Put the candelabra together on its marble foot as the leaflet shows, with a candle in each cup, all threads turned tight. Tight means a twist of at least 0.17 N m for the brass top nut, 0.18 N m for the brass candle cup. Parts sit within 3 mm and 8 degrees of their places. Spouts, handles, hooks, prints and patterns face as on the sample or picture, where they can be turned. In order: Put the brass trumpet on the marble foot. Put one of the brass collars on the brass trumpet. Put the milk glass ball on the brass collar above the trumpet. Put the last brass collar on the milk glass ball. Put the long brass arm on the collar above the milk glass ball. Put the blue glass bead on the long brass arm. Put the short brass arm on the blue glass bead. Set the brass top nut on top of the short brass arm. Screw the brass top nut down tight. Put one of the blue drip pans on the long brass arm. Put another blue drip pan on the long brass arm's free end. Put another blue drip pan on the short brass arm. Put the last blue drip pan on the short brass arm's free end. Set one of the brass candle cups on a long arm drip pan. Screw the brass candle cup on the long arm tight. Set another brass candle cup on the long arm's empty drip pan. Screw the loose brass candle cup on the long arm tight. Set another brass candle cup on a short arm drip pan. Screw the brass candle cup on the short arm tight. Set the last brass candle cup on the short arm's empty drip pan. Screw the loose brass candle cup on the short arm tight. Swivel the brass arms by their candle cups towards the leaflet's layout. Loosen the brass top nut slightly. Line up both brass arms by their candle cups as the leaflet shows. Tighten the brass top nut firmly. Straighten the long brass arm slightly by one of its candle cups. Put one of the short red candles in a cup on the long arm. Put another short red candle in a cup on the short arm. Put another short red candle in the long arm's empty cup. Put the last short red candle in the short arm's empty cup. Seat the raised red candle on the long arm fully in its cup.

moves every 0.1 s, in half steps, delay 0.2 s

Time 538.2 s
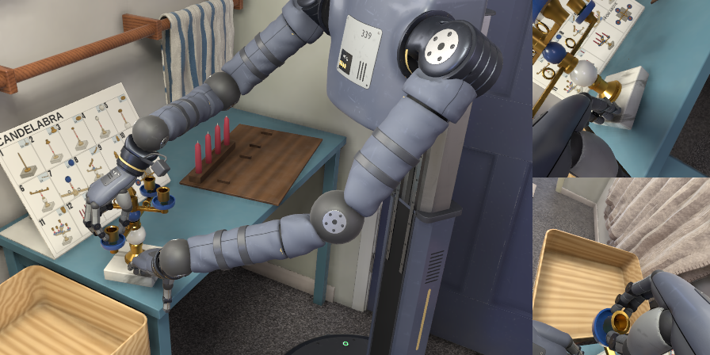C529 R426671496500600500414500449019t515529624i524563625m506563625r490542556l478541551e477627584 L447709497482598511549518415096t515512623i522394624m504394626r487393622l472396602e537637462

Li499500500m500502501
Rt502516495i499491497m500491496
Rt501505499i500497499m500497499
Rt500499500i500501500m500501500
Rt500498500i500503500m500502500
Rt500497500i500503500m500503500
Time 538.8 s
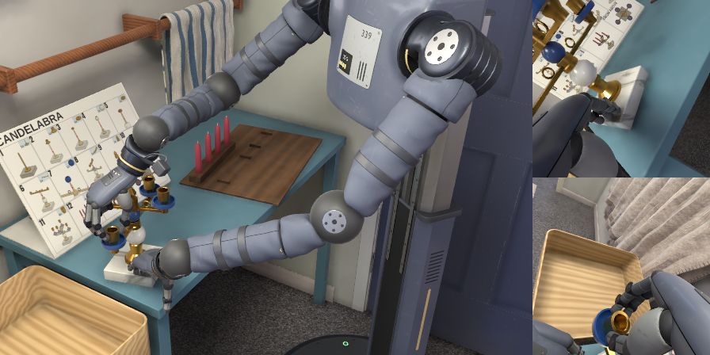C529 R426671496500600500414500449021t514527624i524563625m506563625r490543556l478541551e477627584 L447709497482598511549518415096t515512623i521394624m504393625r487393622l472396602e536637462

Rt500496500i500504500m500504500 Lm501502502
R498502500500498500500t500494500i500508500m500510500r500498503l500500503
Rt501495500m500508500r500496505l500499503
R496502502m500504500r500499505l501498506
Rr500499503
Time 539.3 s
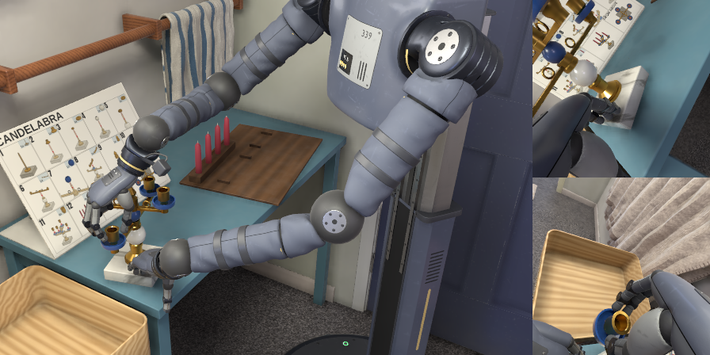C529 R427671496500600500414500449029t514524624i524568625m506568625r490543556l478541551e477627584 L447709497482598510549518415096t515512623i521394624m504393625r487393622l472396602e536637462

Rr500500502l500500503
Rr500500502l500500502
Rr500500502l500500502
Rr500500502 Lm500503501
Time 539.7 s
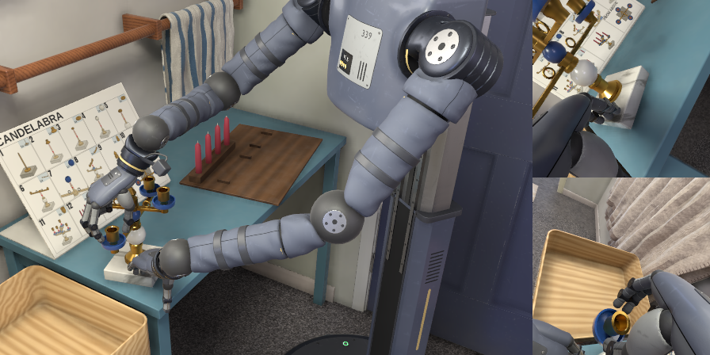C529 R426671496500600500414500449039t515519624i524574625m506574625r490541563l478540558e477627584 L447709497482598511549518415096t515512623i521394624m504393626r487393622l472396602e536637462

Rr500500502
R498498502r500500502
R498492502
R498484500
R498478500
R498472500
